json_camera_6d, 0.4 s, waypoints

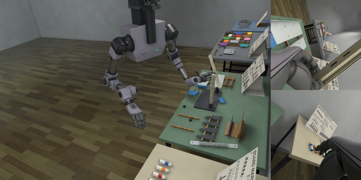R 23 219 1390, 14 96 22, 56 11 -82, 96, tips 15 -12 123, 26 105 124, 5 106 125, -16 106 122, -40 102 103. L 722 -156 1937, 93 -29 -24, -23 8 -97, 14, tips 14 -31 124, 22 -60 124, 5 -60 125, -12 -59 121, -30 -58 109. Base. Camera 1095, -10 -87 -49
{"right": {"position": [0.023, 0.219, 1.390], "rotation": [0.816, -0.240, 0.525, 0.560, 0.109, -0.821], "gripper": 0.096, "thumb": [0.015, -0.012, 0.123], "index": [0.026, 0.105, 0.124], "middle": [0.005, 0.106, 0.125], "ring": [-0.016, 0.106, 0.122], "little": [-0.040, 0.102, 0.103]}, "left": {"position": [0.722, -0.156, 1.937], "rotation": [-0.297, -0.955, -0.014, -0.225, 0.085, -0.971], "gripper": 0.014, "thumb": [0.014, -0.031, 0.124], "index": [0.022, -0.060, 0.124], "middle": [0.005, -0.060, 0.125], "ring": [-0.012, -0.059, 0.121], "little": [-0.030, -0.058, 0.109]}, "base": [0.000, 0.000, 0.000]}

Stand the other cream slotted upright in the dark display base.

{"right": {"position": [0.024, 0.220, 1.390], "rotation": [0.816, -0.240, 0.525, 0.560, 0.108, -0.821], "gripper": 0.096, "thumb": [0.015, -0.012, 0.123], "index": [0.026, 0.105, 0.124], "middle": [0.005, 0.106, 0.125], "ring": [-0.016, 0.106, 0.122], "little": [-0.040, 0.102, 0.103]}, "left": {"position": [0.745, -0.168, 1.937], "rotation": [-0.219, -0.924, -0.314, -0.351, 0.375, -0.858], "gripper": 0.000, "thumb": [0.016, -0.059, 0.113], "index": [0.021, -0.047, 0.119], "middle": [0.005, -0.048, 0.119], "ring": [-0.012, -0.056, 0.120], "little": [-0.030, -0.058, 0.109]}, "base": [0.000, 0.000, 0.000]}
